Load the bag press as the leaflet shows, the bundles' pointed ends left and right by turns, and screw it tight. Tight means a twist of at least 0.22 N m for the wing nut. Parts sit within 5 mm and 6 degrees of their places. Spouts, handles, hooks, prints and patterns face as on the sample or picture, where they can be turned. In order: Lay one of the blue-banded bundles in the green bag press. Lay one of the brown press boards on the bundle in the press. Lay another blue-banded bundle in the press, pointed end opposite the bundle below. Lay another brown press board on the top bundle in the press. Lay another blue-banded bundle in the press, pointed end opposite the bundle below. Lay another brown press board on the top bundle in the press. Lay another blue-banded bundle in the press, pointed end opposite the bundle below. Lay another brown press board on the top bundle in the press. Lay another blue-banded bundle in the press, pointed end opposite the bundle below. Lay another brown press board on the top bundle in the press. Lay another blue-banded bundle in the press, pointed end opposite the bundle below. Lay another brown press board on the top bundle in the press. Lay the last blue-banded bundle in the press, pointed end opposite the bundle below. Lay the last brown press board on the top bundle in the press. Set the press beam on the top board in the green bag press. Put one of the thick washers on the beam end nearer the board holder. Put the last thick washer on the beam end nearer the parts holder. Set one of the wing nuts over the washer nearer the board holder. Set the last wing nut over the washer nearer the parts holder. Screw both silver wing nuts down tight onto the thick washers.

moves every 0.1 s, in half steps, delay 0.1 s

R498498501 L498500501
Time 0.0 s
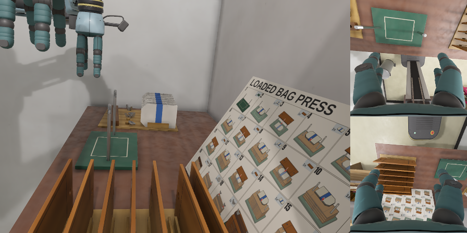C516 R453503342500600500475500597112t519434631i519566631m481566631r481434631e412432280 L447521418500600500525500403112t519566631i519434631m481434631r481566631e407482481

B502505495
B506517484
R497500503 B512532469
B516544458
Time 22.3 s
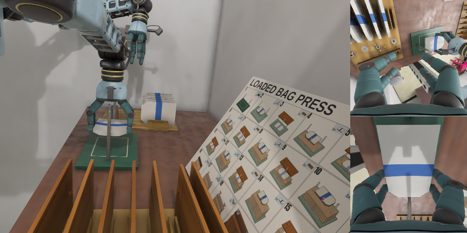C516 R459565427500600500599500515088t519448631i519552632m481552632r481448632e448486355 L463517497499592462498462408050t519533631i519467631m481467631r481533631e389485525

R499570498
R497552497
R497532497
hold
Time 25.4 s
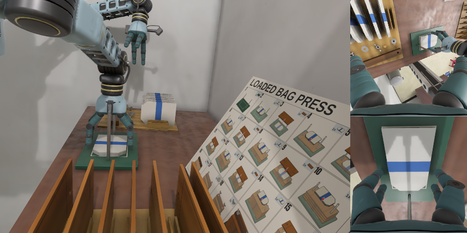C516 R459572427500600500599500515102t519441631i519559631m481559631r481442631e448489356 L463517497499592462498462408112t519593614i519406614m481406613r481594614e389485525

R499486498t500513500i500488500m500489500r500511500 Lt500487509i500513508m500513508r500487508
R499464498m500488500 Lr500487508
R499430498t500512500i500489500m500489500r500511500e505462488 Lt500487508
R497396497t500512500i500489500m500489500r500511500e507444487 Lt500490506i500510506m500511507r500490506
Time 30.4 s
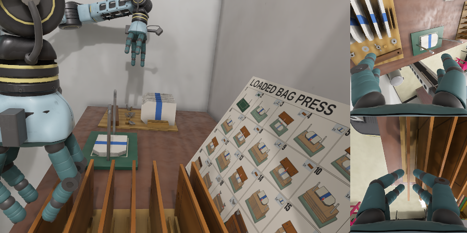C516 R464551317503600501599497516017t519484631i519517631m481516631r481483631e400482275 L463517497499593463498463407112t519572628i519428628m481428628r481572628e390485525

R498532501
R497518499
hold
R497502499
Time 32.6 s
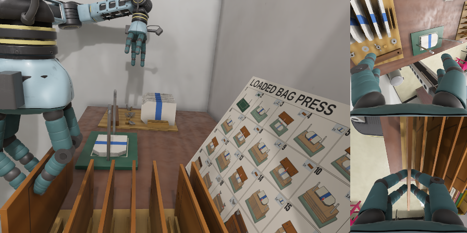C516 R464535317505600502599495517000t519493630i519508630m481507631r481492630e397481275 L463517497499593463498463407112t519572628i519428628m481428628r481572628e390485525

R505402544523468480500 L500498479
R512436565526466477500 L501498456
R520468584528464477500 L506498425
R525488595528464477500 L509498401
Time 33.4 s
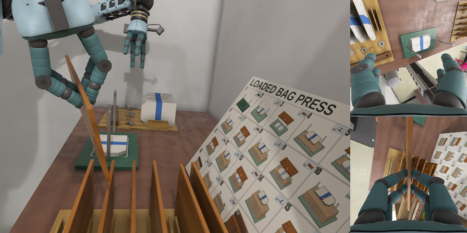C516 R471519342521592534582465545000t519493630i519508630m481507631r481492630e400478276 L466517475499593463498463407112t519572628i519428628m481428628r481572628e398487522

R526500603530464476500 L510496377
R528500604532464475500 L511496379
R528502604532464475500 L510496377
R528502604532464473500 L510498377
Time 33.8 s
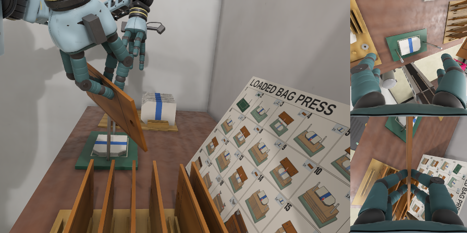C516 R475519359524582552566447553000t519493630i519508630m481507631r481492630e407477278 L468517456499593463498463407112t519572628i519428628m481428628r481572628e409489516

R526502605530464474500 L510498377
R526502605530464474500e563502535 L511496379
R528506604530462474500 L509496386
R528512604532462473500 L507498395
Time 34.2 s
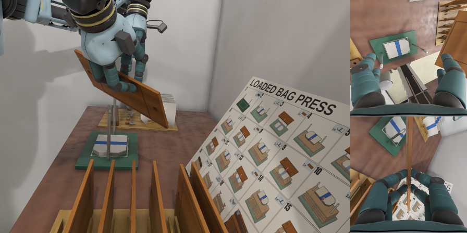C516 R480519376521569569546430555000t519493630i519508630m481507631r481492630e417478283 L470517436499593463498463407112t519572628i519428628m481428628r481572628e421490506

R528518604532464473500 L505498421
R528524604532464473500 L502500447
R527526600530466474500 L499510471
R525528593530466476500 L498526480
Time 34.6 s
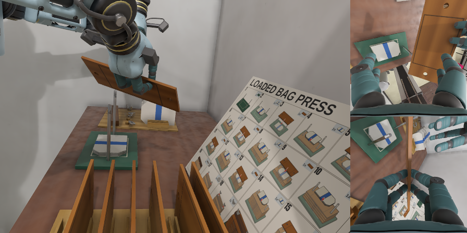C516 R485522393514554583524417550000t519493630i519508630m481507631r481492630e428485291 L471517423499593463498463407112t519572628i519428628m481428628r481572628e426491500

R519524576528468477500 L496548480
R515518554525472480500 L497562476
R508512531519480486500 L497560476
L496546480
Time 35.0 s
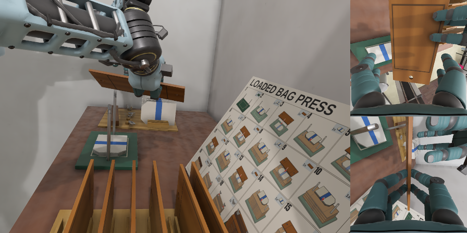C516 R489525405503540592505408540000t519493630i519508630m481507631r481492630e434495300 L471524420499593463498463407112t519572628i519428628m481428628r481572628e427494498

R497502505505496496500 L496528489
R497500503
Rt500527482i500459464m500458462
hold
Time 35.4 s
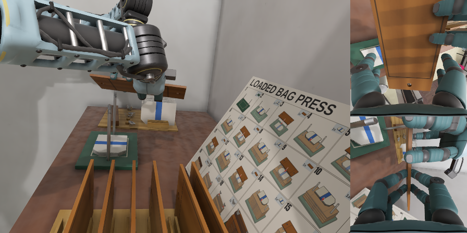C516 R489526406501537593501407537000t519493630i519508630m481507631r481492630e434497300 L471529417499593463498463407112t519572628i519428628m481428628r481572628e427496498

hold
hold
L497498499496500501500
L497498499493500504500
L498500501489500505500
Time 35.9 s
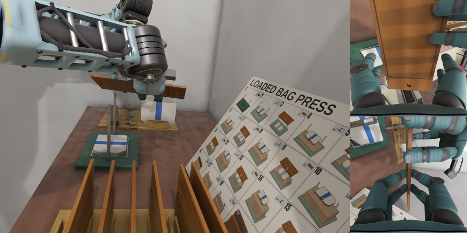C516 R489526406502537593501407537000t519493630i519508630m481507631r481492630e434497301 L471529417499592462498462408112t519572628i519428628m481428628r481572628e426496498

L498500501489500505500
hold
hold
hold
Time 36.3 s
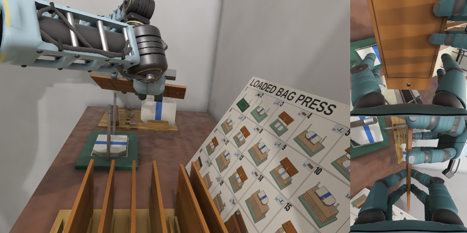C516 R489526406502537593501407537000t519493630i519508630m481507631r481492630e434497301 L471529417496590457499457410112t519572628i519428628m481428628r481572628e426497498

Lt500494503i500506503m500506503r500495503
Lt500488503i500512503m500512503r500488503
Lt500488503m500512503
Lm500510501r500490501
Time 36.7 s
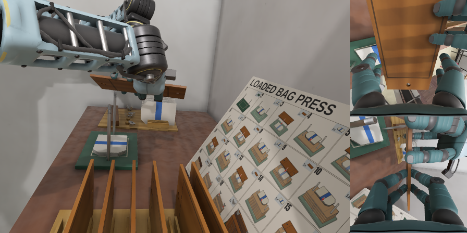C516 R489526406502537593501407537000t519493630i519508630m481507631r481492630e434497301 L471529417496590457499457410112t519564631i519435630m481435630r481566630e426497498

Lt500500501i500501501m500501501r500496501
Lt500494502i500510503m500510503r500491503
Lt500488503i500519505m500519505r500483505
Lt500483503i500526505m500526505r500476505
Li500525504r500477504
Li500525504m500525504
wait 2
R497498499t500514493i500476485m500475484r500524486
R497500499t500501500i500501500m500499500r500499500
Rt500498500i500502500m500502500r500498500
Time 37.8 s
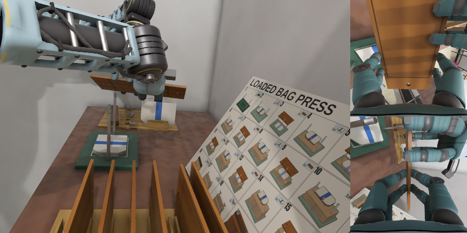C516 R489526406502537593501407537000t519493630i519508630m481507631r481492630e434497301 L471529417496590457499457410107t519561631i519438631m481438631r481561631e426497498

Rt500496500i500504500m500504500r500496500
Rt500489500i500510500m500512499r500490500
R497498499t500474499i500525499m500526498r500475499
R497496490t500478500i500521500m500522499r500479500e499492496
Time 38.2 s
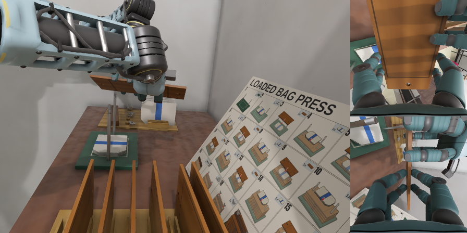C516 R489526406502537593502407537013t519485630i519515631m481515631r481485631e434497300 L471529417496590457499457410107t519561631i519438631m481438631r481561631e426497498

R497490478t500486500m500515500r500485500
R496482455497500499500 L495498504499502498500
R494476435494498500500 L494498506501506497500
R488474420480494498500 L490498514505518494500
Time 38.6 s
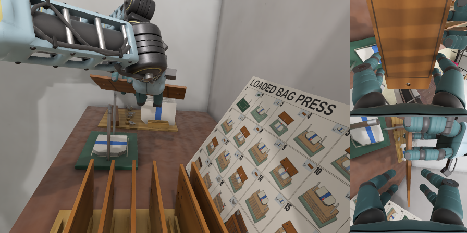C516 R489524401502537593501407537050t519467631i519533631m481533631r481468631e432495297 L471529417496590457499457410107t519561631i519438631m481438631r481561631e425497499

R483478411468492497500 L486498521508530493500
R475480401457488497500e474444464 L483498526510542491500
R471484394453488496500e470444465 L480498531511546488500e500484506
R469484386448486495500e469448468 L478498532513548488500
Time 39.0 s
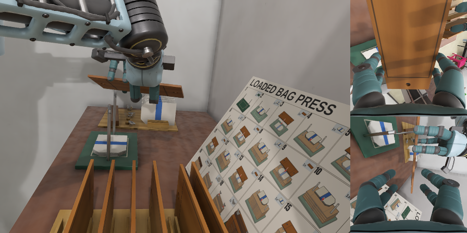C516 R486521387499552585498415552050t519467631i519533631m481533631r481467631e427487290 L469529421493592462482461410107t519561631i519438631m481438631r481561631e425496500

R468484382448488495500e468458470 L479498534513548488500
R468484382446488496500e467462475 L478498532513550488500
R468484382448488495500e468466477 L479498534513550488500
R468484384446486496500 L479498534513550488500
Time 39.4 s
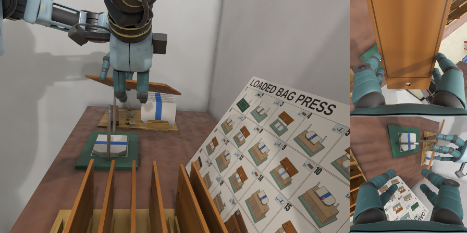C516 R481520367496574567492433573050t519467631i519533631m481533631r481467631e420480285 L466529426490595470455469416107t519561631i519438631m481438631r481561631e425494501

R469486388449486497500 L479498534513548488500
R473488408453488498500 L477498534513548490500
R481490433461490497500 L477498534513548490500
R488492460472494498500 L477500532513550490500
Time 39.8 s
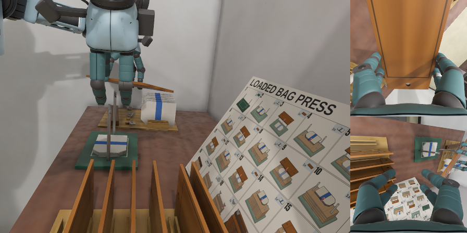C516 R477518350493589545485454588050t519467631i519533631m481533631r481467631e416477283 L462529432490598480432479430107t519561631i519438631m481438631r481561631e423492503

L479504534513550488500
L479512534513550488500
L479520534513548488500
L478526530513548488500
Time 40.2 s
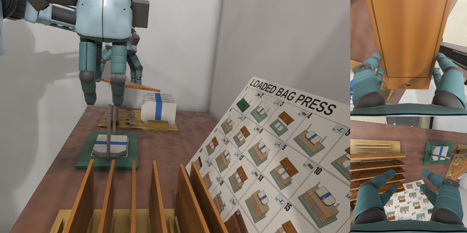C516 R476517346493593537483463591050t519467631i519533631m481533631r481467631e417477283 L459530437493599490414489450107t519561631i519438631m481438631r481561631e421492505

L481528525513548488500
L485530519512546490500
L489530512512542490500
L494524506508528493500
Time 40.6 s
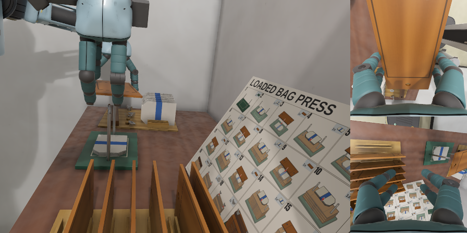C516 R476517346493593537483463591050t519467631i519533631m481533631r481467631e417477283 L457535441498600498403497474107t519561631i519438631m481438631r481561631e419492507

L496516501505516496500
L498508501
hold
hold
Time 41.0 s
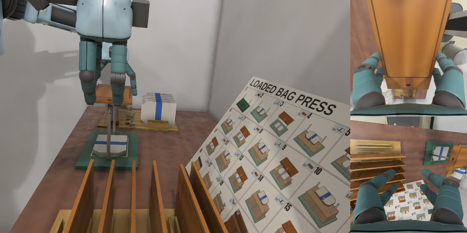C516 R476517346493593537483463591050t519467631i519533631m481533631r481467631e417477283 L457538442500600501401500484107t519561631i519438631m481438631r481561631e419493507

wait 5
R497498503
hold
hold
hold
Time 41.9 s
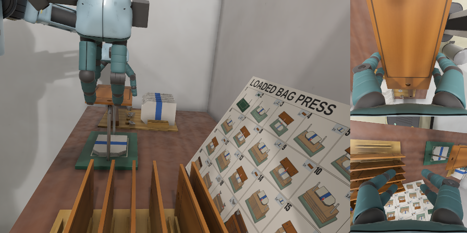C516 R476517346493593537483463591050t519467631i519533631m481533631r481467631e417477283 L457538442500600501401500484107t519561631i519438631m481438631r481561631e419493507

hold
L497500503
L497504503
L499510503
L498518501
R498500501 L498528501
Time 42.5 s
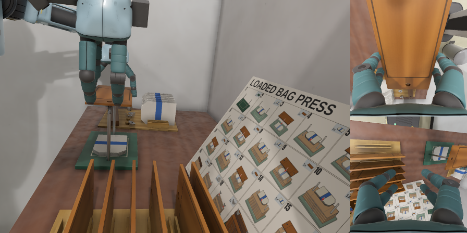C516 R476517346493593537483463591050t519467631i519533631m481533631r481467631e417477283 L457540442500600501401500484107t519561631i519438631m481438631r481561631e419494507

L498546501
L498566501497500499500
L498586501
L496600501
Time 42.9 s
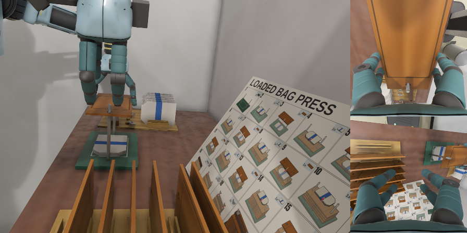C516 R476517346493593537483463591050t519467631i519533631m481533631r481467631e417477283 L457549442500600501401500484107t519561631i519438631m481438631r481561631e418497507

L496606501
L496608501
L498600501
L497590499
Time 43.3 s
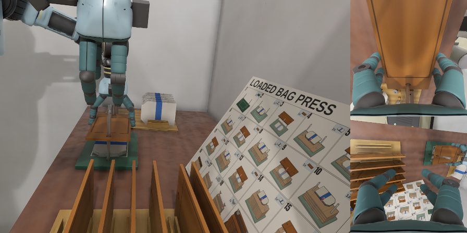C516 R476517346493593537483463591050t519467631i519533631m481533631r481467631e417477283 L457567442500600501401500484107t519561631i519438631m481438631r481561631e416504506

L497566499
L496542501
L498520501
hold
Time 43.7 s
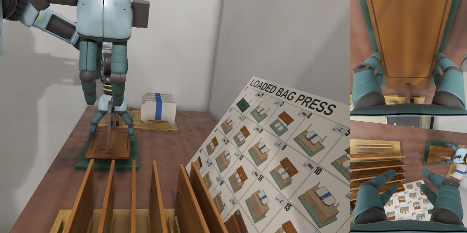C516 R476517346493593537483463591050t519467631i519533631m481533631r481467631e417477283 L457575442500600501401500484107t519561631i519438631m481438631r481561631e416507505

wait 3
Lt500492502i500512503m500513503r500489502
L498496501t500501500i500501500m500501500r500501500
Lt500502500i500498500m500498500r500502500
Lt500504500i500496500m500496500r500504500
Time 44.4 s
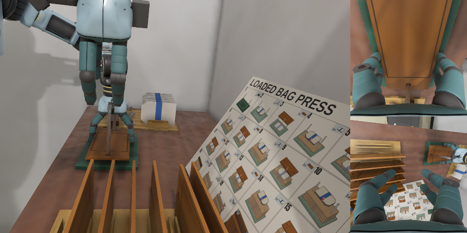C516 R476517346493593537483463591050t519467631i519533631m481533631r481467631e417477283 L457576442500600501401500484110t519562631i519437631m481437631r481562631e416507505

L498490501t500506499i500493499m500494499r500506499
L498482501i500495499
L498474501i500497499m500497499
L498470501
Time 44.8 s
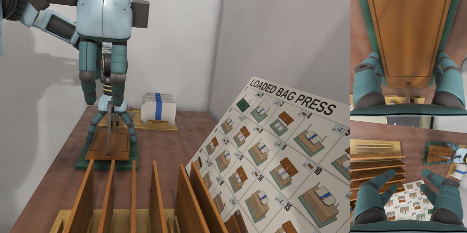C516 R476517346493593537483463591050t519467631i519533631m481533631r481467631e417477283 L457574442500600500401500484112t519568630i519431630m481432630r481568630e416506505

L498476501
hold
hold
hold
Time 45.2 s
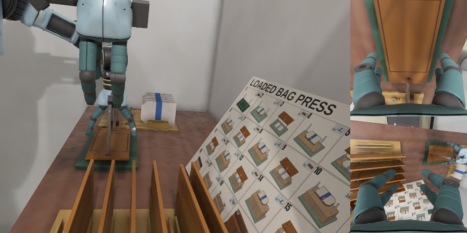C516 R476517346493593537483463591050t519467631i519533631m481533631r481467631e417477283 L457571442501600500401501484112t519569630i519431630m481431630r481569630e416505506

hold
Rt500488500i500512500m500512500r500488500 L498478501t500486501i500514501m500514501r500486501
Rt500476500i500524500m500524500r500476500 L498450501r500485501
Rt500475500i500527500m500527500r500473500 L499412503i500511501m500510501r500489501
Rt500482500 L499384503t500489500i500512500m500512500r500489500
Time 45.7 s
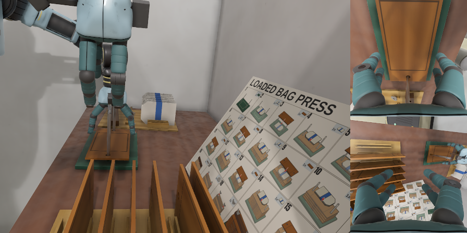C516 R476517346493593537483463591079t519451631i519547631m481547632r481454632e417477283 L457566442500600500401501484099t519557631i519442631m481442631r481558631e416503507

L498366501t500488500i500512500m500512500r500489500
L499360503t500488500i500512500m500512500r500489500
L500370508503490501500t500488500i500512500m500512500r500489500
L504388520503478501500t500488500i500512500m500512500r500489500
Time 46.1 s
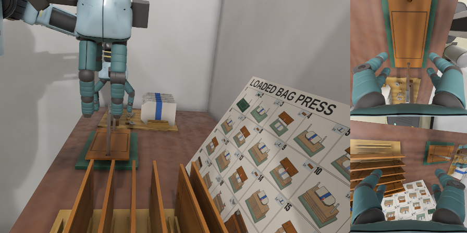C516 R476517346493593537483463591106t519439631i519561631m481561631r481439631e417477283 L457545442501600500401501484074t519544631i519454631m481454631r481547631e418495508

L511424536502464499500t500488500i500512500m500512500r500489500
L519458553504456499500t500488500i500512500m500512500r500489500
L525484568504450499500t500488500i500512500m500512500r500488500
L528494577503448497500t500488500i500512500m500512500r500488500
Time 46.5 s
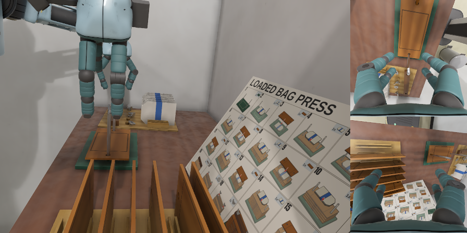C516 R476518346493593537483463591106t519439631i519561631m481561631r481439631e417477283 L459533448501600502406501465047t519530631i519467631m481467631r481535631e416491510

L529498581503448497500t500495500i500512500m500512500r500488500
L529500581503448497500t500495500i500506500m500506500r500489500
L529500581503450497500t500497500i500506500m500506500r500494500
L529500581503450497500t500497499i500503499m500503499r500497499
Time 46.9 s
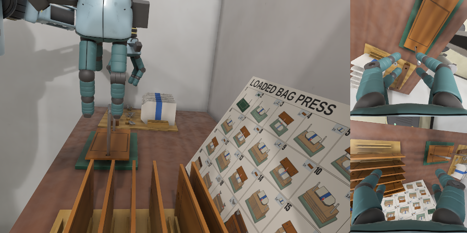C516 R476517346493593537483463591106t519439631i519561631m481561631r481439631e417477283 L464533460501600503420503440027t519521631i519478631m481478631r481522632e411490514

L529498581503450497500t500493498i500510497m500510497r500492497
L529500581503448497500t500499500i500502500m500502500r500498500
L529504581503448497500
L529510581505448496500t500503501r500502501
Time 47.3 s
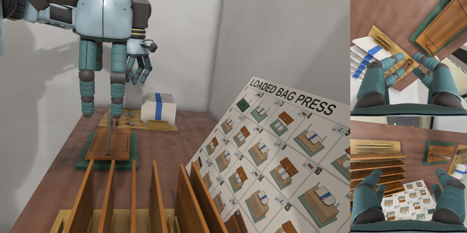C516 R476517346493593537483463591106t519439631i519561631m481561631r481439631e417477283 L469533474501600505441505420017t519516630i519484630m481484630r481517630e408490517

L529520581505450496500
L529528581505450496500
L529536581503450497500i500499500
L529540579503448497500
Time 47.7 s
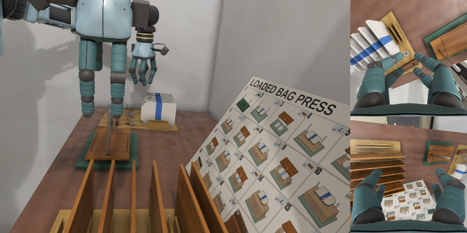C516 R476517346493593537483463591106t519439631i519561631m481561631r481439631e417477283 L475537487501600508466507406021t519519631i519482631m481482631r481518631e406490518

L527544573503448497500
L523544562505450496500
L516542543503452497500
L510540526503458497500
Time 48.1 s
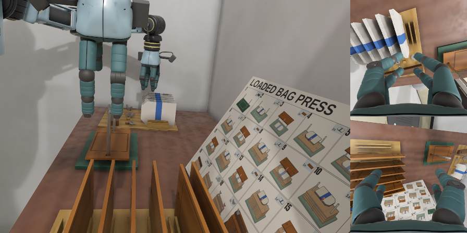C516 R476517346493593537483463591106t519439631i519561631m481561631r481439631e417477283 L479544498499600509494509401021t519519631i519481631m481482631r481518631e407492517

L504534513503470497500
L500524506
L498514501
L497506499500498500500
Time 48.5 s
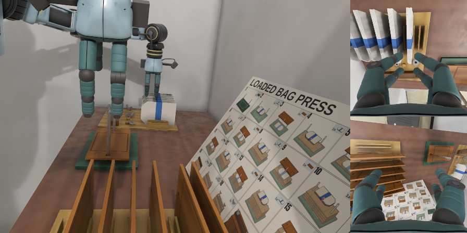C516 R476517346493593537483463591106t519439631i519561631m481561631r481439631e417477283 L480549501499599510511510401021t519519631i519481631m481482631r481518631e407494517

L497502499
hold
hold
L498510501
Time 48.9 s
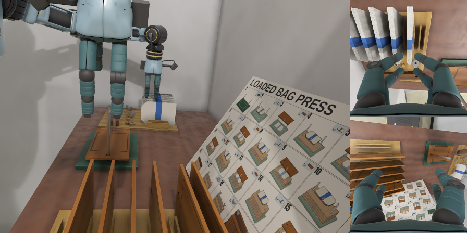C516 R476517346493593537483463591106t519439631i519561631m481561631r481439631e417477283 L480550501498599510511510401021t519519631i519481631m481482631r481518631e407494517

L500522500
L500540500499498498500
L500550500
L498550501
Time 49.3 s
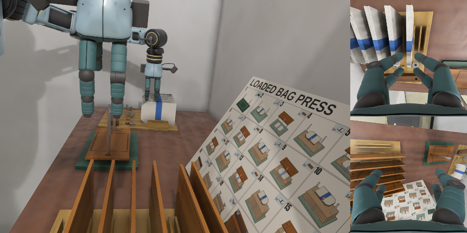C516 R476517346493593537483463591106t519439631i519561631m481561631r481439631e417477283 L481555501499600510512510401021t519519631i519481631m481482631r481518631e407495516

L498540501
L498524501
L497510499500500500500
L497502499
